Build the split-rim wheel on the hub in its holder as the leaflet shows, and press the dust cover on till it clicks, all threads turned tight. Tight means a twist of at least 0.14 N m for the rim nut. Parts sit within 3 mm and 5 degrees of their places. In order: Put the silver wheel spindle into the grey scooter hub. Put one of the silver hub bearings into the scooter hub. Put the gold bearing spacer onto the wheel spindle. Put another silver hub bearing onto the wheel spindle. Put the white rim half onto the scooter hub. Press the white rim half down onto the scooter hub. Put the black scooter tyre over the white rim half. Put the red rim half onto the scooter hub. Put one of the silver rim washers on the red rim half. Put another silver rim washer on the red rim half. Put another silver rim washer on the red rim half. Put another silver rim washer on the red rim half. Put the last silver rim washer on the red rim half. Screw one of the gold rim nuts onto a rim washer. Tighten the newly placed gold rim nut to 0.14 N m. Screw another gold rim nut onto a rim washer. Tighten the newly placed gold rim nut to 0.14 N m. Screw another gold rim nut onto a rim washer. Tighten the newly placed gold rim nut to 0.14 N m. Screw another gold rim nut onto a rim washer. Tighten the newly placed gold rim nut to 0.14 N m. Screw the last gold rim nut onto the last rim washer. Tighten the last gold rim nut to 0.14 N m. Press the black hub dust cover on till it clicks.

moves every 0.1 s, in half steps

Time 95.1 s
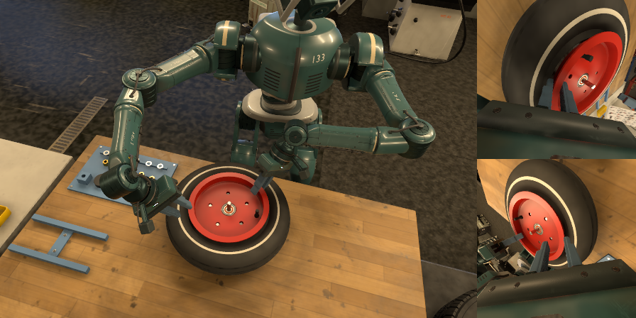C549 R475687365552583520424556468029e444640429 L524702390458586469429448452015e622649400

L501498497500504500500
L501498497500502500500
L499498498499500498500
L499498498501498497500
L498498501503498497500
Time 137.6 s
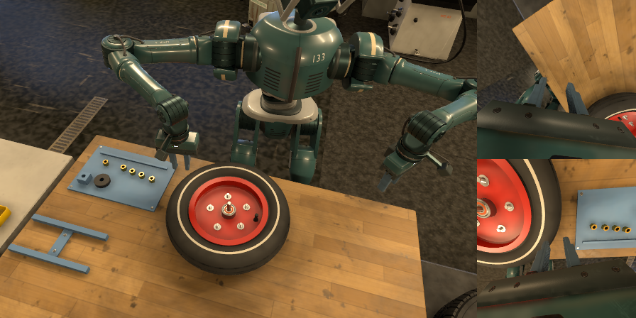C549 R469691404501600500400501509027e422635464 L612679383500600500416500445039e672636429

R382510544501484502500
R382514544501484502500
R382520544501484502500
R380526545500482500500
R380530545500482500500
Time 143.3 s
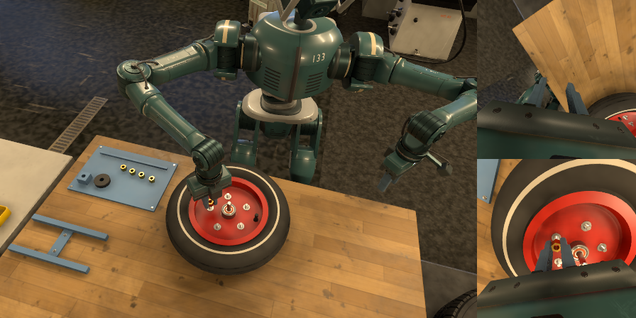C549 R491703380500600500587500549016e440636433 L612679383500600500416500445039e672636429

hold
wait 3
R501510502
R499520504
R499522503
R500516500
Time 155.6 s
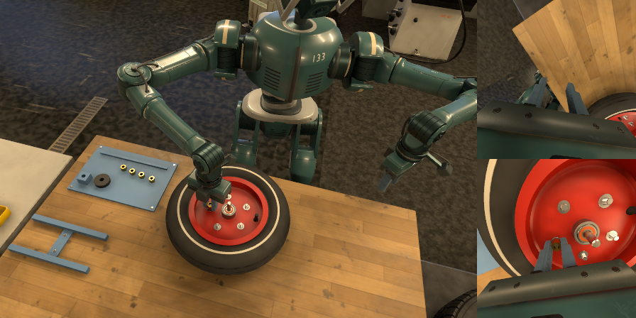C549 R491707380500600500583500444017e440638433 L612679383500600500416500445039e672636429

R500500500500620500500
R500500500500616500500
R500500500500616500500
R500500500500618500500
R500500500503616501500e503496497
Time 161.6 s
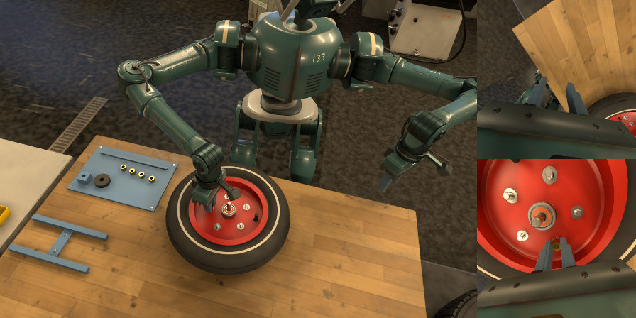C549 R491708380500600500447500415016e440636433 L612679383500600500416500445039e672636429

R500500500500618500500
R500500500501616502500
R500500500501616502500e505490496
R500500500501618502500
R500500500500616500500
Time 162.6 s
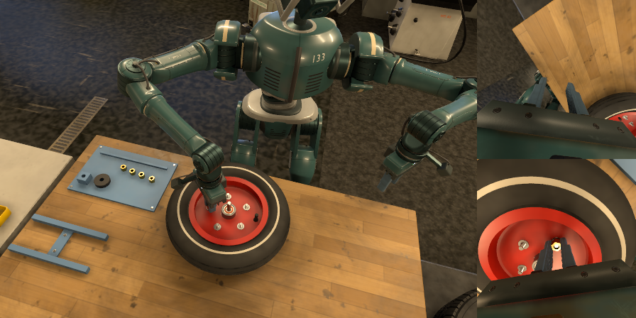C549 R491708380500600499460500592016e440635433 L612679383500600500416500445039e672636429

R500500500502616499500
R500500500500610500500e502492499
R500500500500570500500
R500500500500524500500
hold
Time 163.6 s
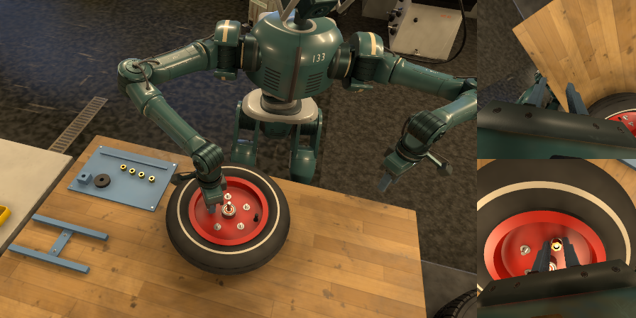C549 R491708380500600500457500590024e440635433 L612679383500600500416500445039e672636429

R500500500500382500500
R502500499500382500500
R500500500499382498500
R500500500499382498500e500500500
R500500500500382500500
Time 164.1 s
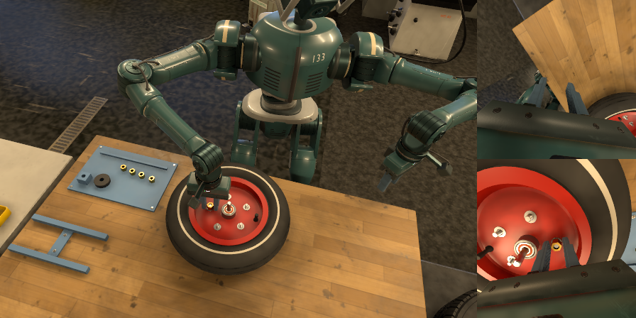C549 R491708380500600500400500503024e440636433 L612679383500600500416500445039e672636429

R502500499498382501500
R500500500499382498500
R498500501499384498500
R498500501500382500500e500502500
R500500500500382500500
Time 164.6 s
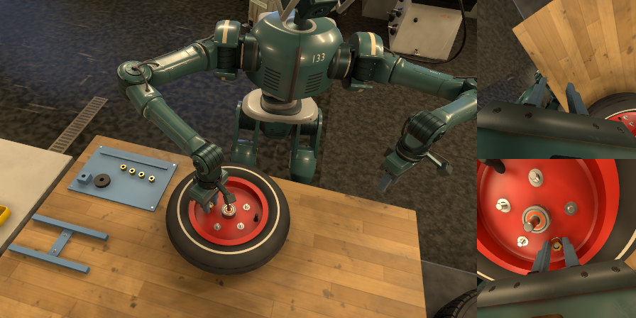C549 R491708380500600500452500413024e440637433 L612679383500600500416500445039e672636429

R502500499499382498500
R500500500499384498500e500498500
R500500500500384500500
R500500500500384500500
R500500500499384498500
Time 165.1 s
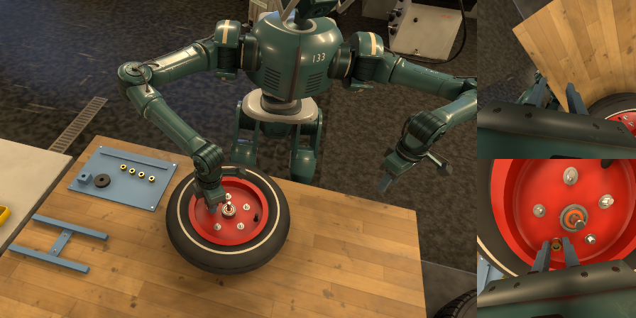C549 R491708380500600500554500416024e440637433 L612679383500600500416500445039e672636429

R500500500499382498500
R500500500500382500500e500498500
R500500500500384500500
R500500500499382498500
R500500500499398498476
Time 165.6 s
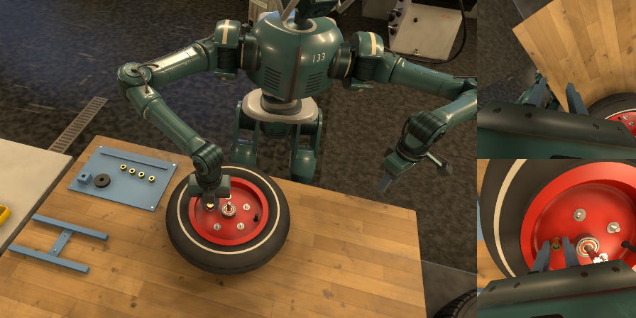C549 R491708380500600500600500509024e440638433 L612679383500600500416500445039e672636429

R500500500500478500500e500498500
R500500500501564502500
R500502500501606502500
R500500500500614500500e502492499
R501500502500614500500
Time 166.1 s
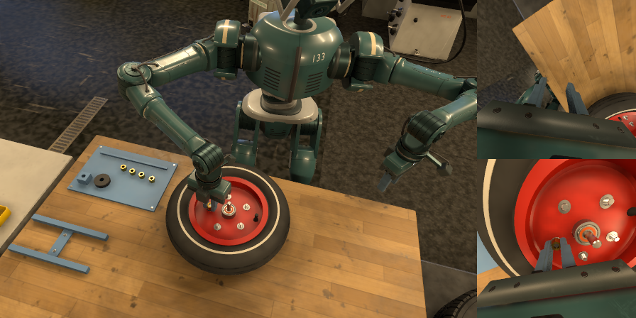C549 R491708380500600500585500447016e440638433 L612680383500600500416500445039e672636429

R501500502500614500500
R503500501500614500500
R502500499503614501500
R502500499503614501500
R502500499500614500500e502492499
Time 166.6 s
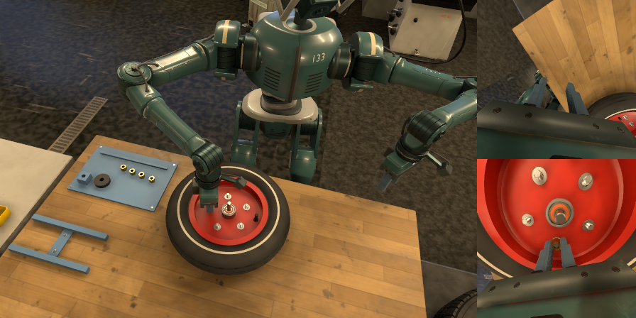C549 R491708380500600500505500400016e440638433 L612679383500600500416500445039e672636429

R502500499500614500500
R502500499500614500500
R502500499500612500500
R502500499500614500500
R502500499502614499500e503496497
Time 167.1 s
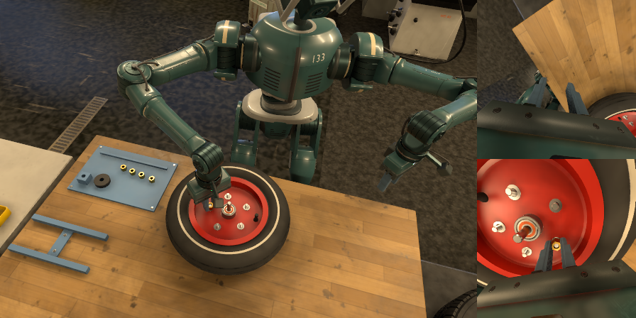C549 R491708381500600499416500446016e440637434 L612679383500600500416500445039e672636429

R502500499503614501500
R501500497503612501500
R501500497500612500500e502494499
R501500497500614500500
R499500498500606500500
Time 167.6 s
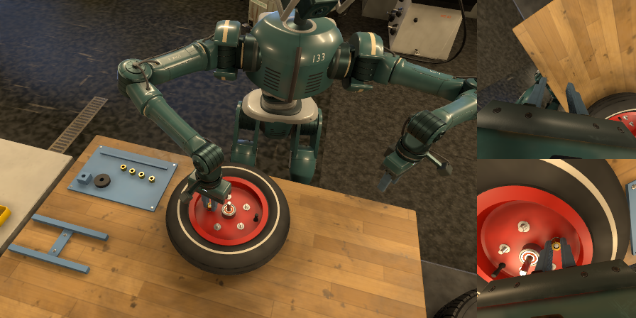C549 R491708381500600500416500555016e440635433 L612679383500600500416500445039e672636429

R499500498500566500500
R499500498500526500500
hold
hold
R499500498500502500510
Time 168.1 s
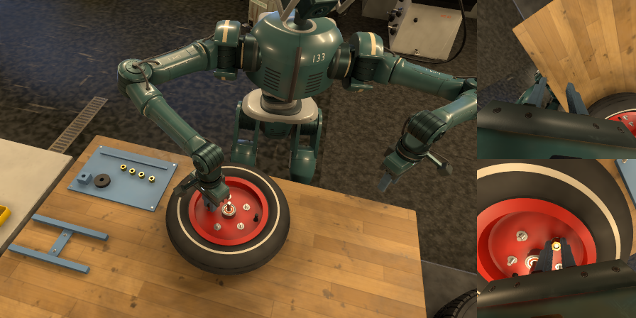C549 R491708380500600500429500570016e440635433 L612679383500600500416500445039e672636429

hold
hold
hold
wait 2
R495472504500484500500
R488444508500468500500
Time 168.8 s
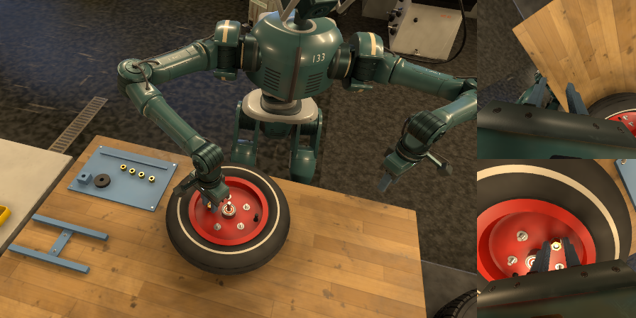C549 R491706381500600500426500567026e440635434 L612679383500600500416500445039e672636429

R469430520500454500500
R450436533500444500500
R430454546500442500500e453486570
R412472557500442500500
R401490563500440500500
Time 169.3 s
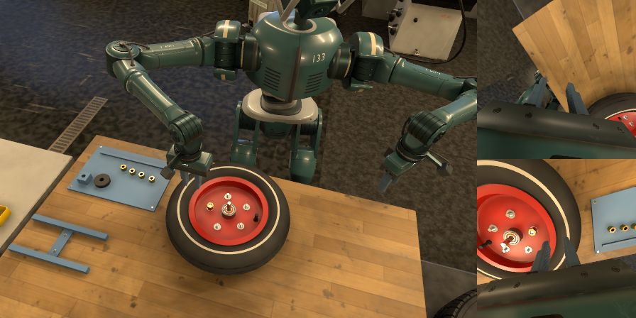C549 R476691390500600499403500524026e429631450 L612679383500600500416500445039e672636429

R391502569500440500500
R391510569500440500500
R395520568500440500500
R396536565501440502500
R403548562501440502500
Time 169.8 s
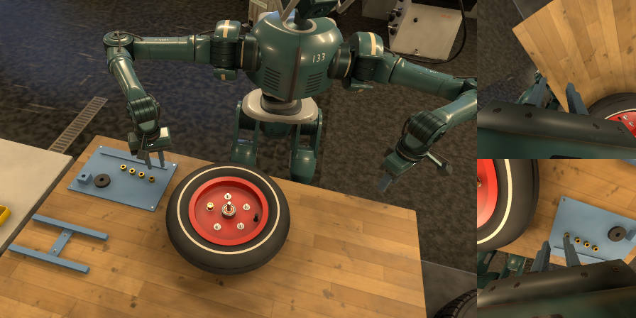C549 R449694407501600499403501475026e419641479 L612679383500600500416500445039e672636429

R417558553501444502500
R438560539500452500500
R460552525500464500500
R481538511500478500500
R493520505501488502500
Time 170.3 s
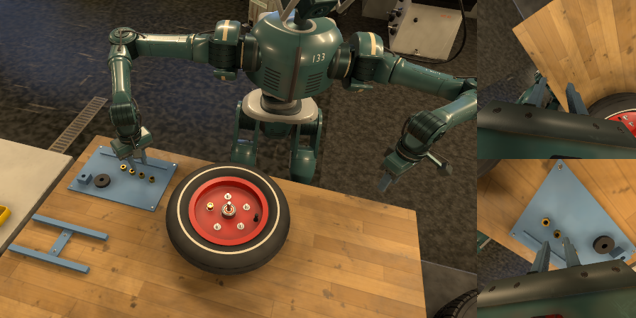C549 R432709418501600500423500437026e419645492 L612679383500600500416500445039e672636429

R498508501
R500500500500500500500
hold
hold
R502500499
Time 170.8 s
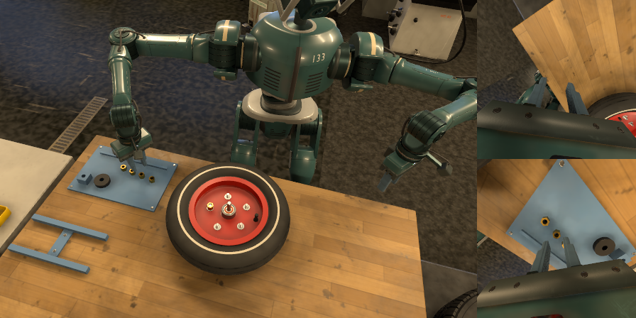C549 R431710419500600500425500434026e419645492 L612679383500600500416500445039e672636429

hold
hold
R501522497500504500500
R502540495500506500500
R501544496500506500500
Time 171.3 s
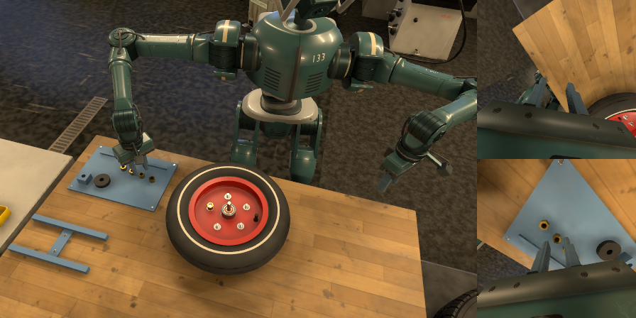C549 R432715418500600500423500436026e419645491 L612679383500600500416500445039e672636429

R501540497
R502534499
R500528500
R499516503
hold
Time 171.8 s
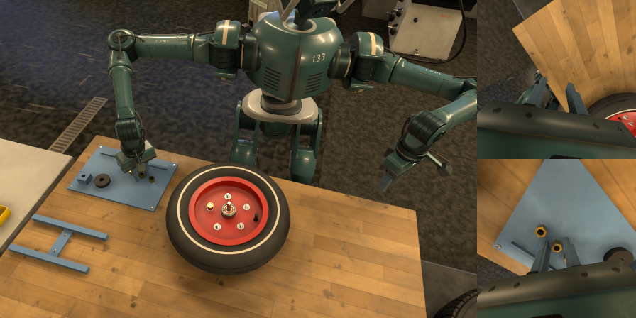C549 R432723418500600500422500437026e419645489 L612679383500600500416500445039e672636429

R500502500
R500502500500500500474
hold
hold
hold
hold
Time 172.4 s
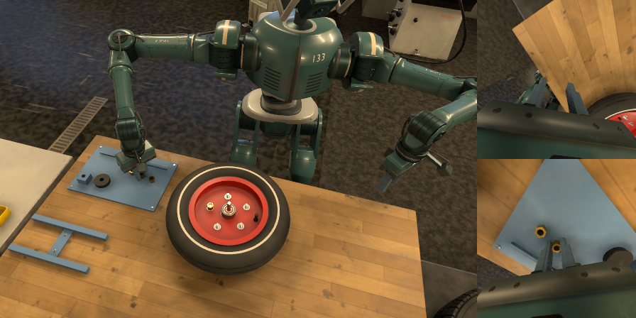C549 R432723418500600500422499437016e419645489 L612679383500600500416500445039e672636429

hold
R504474499
R511442494500496500500
R524418485500474500500
R540410475502448499500
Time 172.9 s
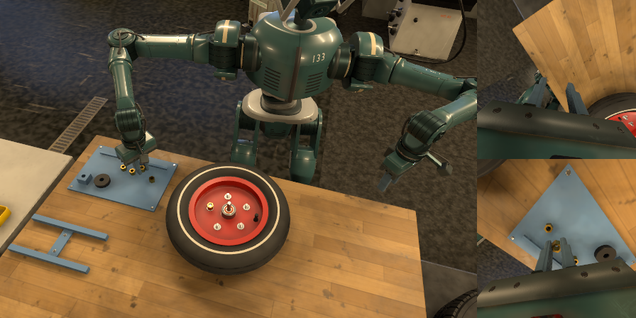C549 R434712416500600500427500431016e419645489 L612679383500600500416500445039e672636429

R559412462500426500500
R572424453500414500500e504470433 Le498500501
R583442447500410500500
R588454443500408500500
R594474441502408499500
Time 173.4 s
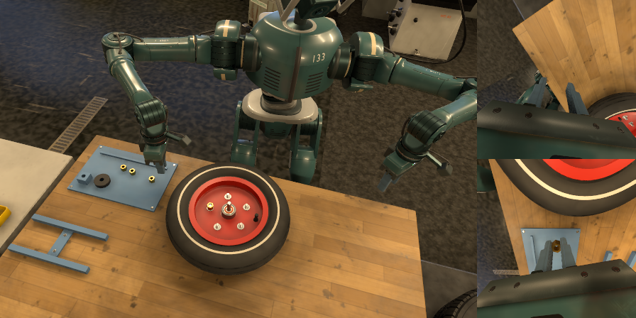C549 R454693404500600500497500400016e420637471 L612679383500600500416500445039e672636429

R598482435499406498500
R602492434499406498500e544470397
R604498435499406498500e553474398
R604500433497406499500e560482402
R602500434497408499500
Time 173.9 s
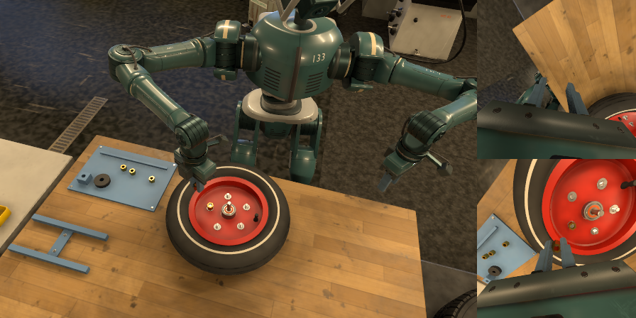C549 R485691384500600500581500441016e433630443 L612679383500600500416500445039e672636429

R602502434497408499500
R600504436499408498500
R592514442500406500500
R579524448498408501500
R560536459497418499500e554520461
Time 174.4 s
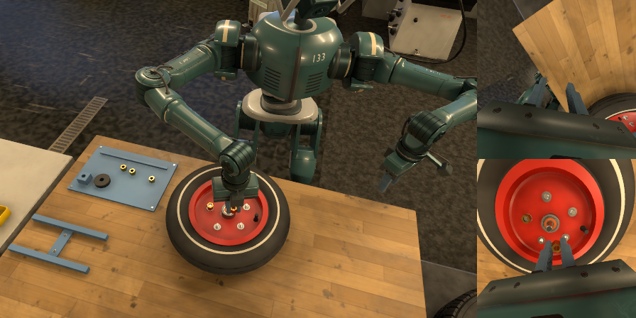C549 R508694370499600501599501515016e454633422 L613679383500600500416500445039e672636429

R540544471497428499500e541520473
R518542485499448498500
R506532494499466498500
R502518499500484500500
R500506500
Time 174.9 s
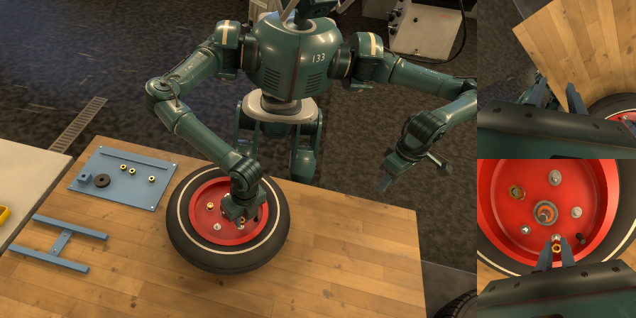C549 R514703366500600500583500555016e460637418 L612679383500600500416500445039e672636429

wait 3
R500500500
hold
hold
R498510501
R499520503
R499522503
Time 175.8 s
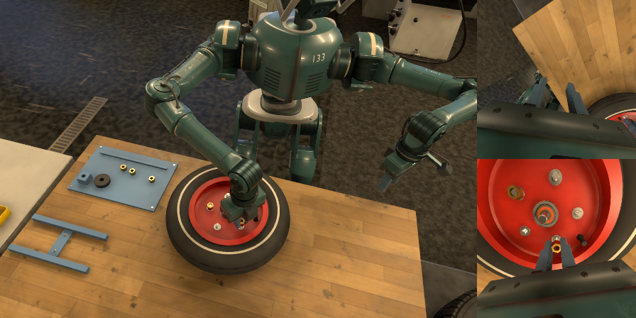C549 R513705366500600501584500555016e460638418 L612679383500600500416500445039e672636429

R498518501
hold
R500504500
hold
hold
R500504500500546500506
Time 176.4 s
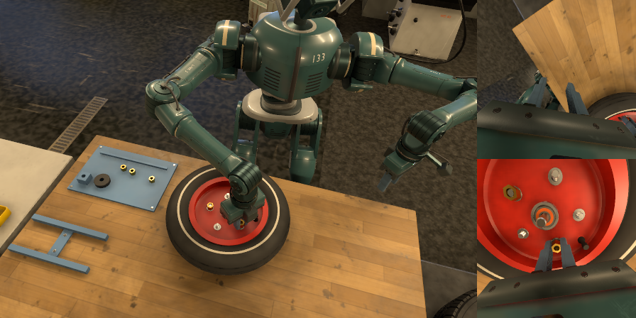C549 R513707366500600500584500555016e460639418 L612679383500600500416500445039e672636429

R502502499500592500500
R502502499500612500500
R502502499500614500500e502492499
R502502499500614500500
R502502499501614502500
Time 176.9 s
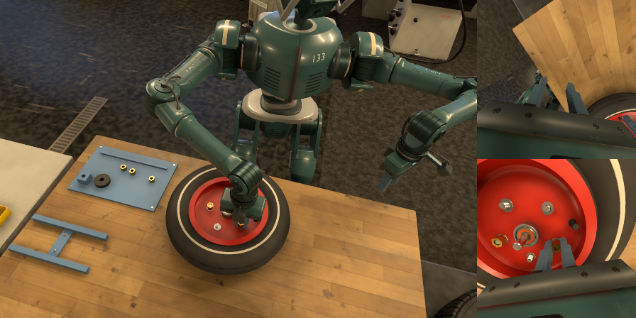C549 R514707366500600500593500463016e460638418 L612679383500600500416500445039e672636429

R501502497501614502500
R501502497500612500500
R501502497500610500500e504492499
R501502497500612500500
R501502497500614500500
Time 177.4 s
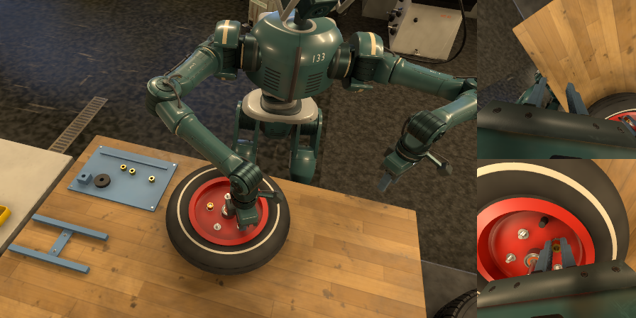C549 R514707366500600500524500403016e461637417 L612679383500600500416500445039e672636429

R499502498500610500500
R499502498501614502500
R499500498503614501500e508488497
R500500500500610500500
R500500500500612500500
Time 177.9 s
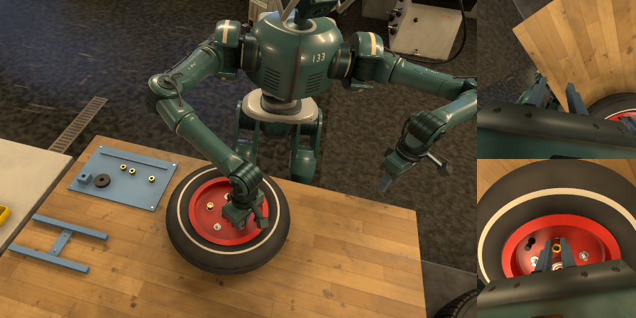C549 R514707366500600500429500430016e462634417 L612679383500600500416500445039e672636429

R500500500502614499500
R500500500501612502500
R500500500503612501500
R500500500502614499500e504486501
R500500500500610500500
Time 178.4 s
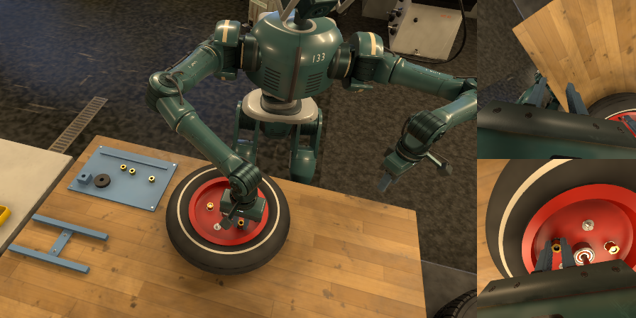C549 R513707365500600500407500537016e462632417 L612679383500600500416500445039e672636429

R500500500501612502500
R501500502500612500500
R501500502500612500500
R501500502503612501500
R501500502503604501500
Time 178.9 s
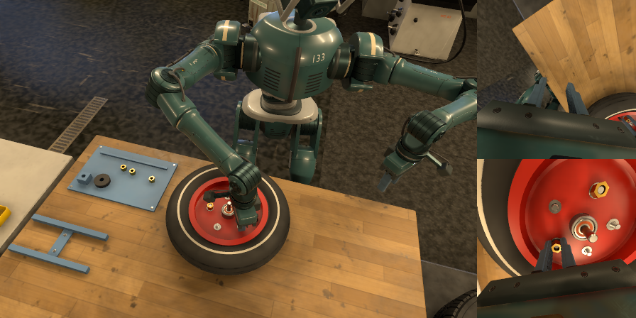C549 R513707366500600500486500599016e463630417 L612679383500600500416500445039e672636429

R500500500500566500500
hold
R502500499500504500500
hold
hold
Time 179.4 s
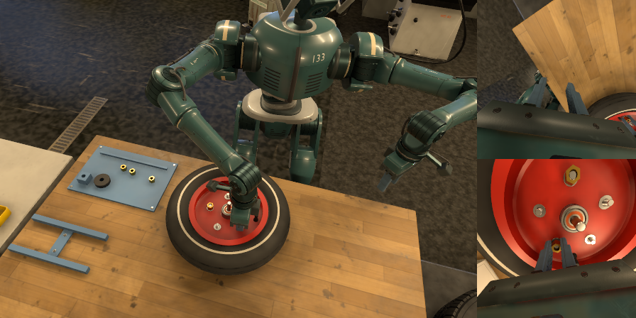C549 R513707366500600500515500599016e464629417 L612679383500600500416500445039e672636429

R502500499500452500510
R502500499500402500508e499508498
R500500500500384500500
R498500501499382498500
R498500501499384498500
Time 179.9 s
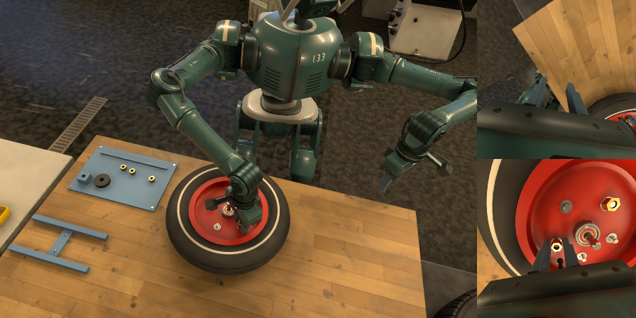C549 R513707366500600500440500580024e463631417 L612679383500600500416500445039e672636429

R500498500499384498500
R500500500500382500500e500502500
R499500498498384501500
R502498499497382499500
R500500500499384498500
